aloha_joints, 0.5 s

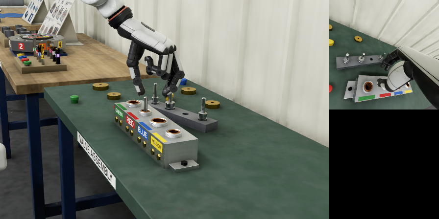R joints 50 -1 111 -6 37 -14, 451 -417 964, 2 -2 -100, 68 -73 3, 45, tips 21 33 177, 34 100 179, 8 98 178, -14 57 87, -31 55 80. Torso joints 378. Base. Camera -371 -1202 1275, 71 64 -31, 68 -73 3
[0.867, -0.021, 1.935, -0.105, 0.642, -0.251, 0.33, 0.021, 0.033, 0.177, 0.034, 0.100, 0.179, 0.008, 0.098, 0.178, -0.014, 0.057, 0.087, -0.031, 0.055, 0.080, 0.378, 0.000, 0.000, 0.000]

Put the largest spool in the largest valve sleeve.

[0.660, 0.091, 1.787, -0.379, 0.699, 0.124, 0.38, 0.021, 0.030, 0.177, 0.034, 0.103, 0.178, 0.008, 0.103, 0.178, -0.014, 0.057, 0.093, -0.030, 0.055, 0.084, 0.378, 0.000, 0.000, 0.000]
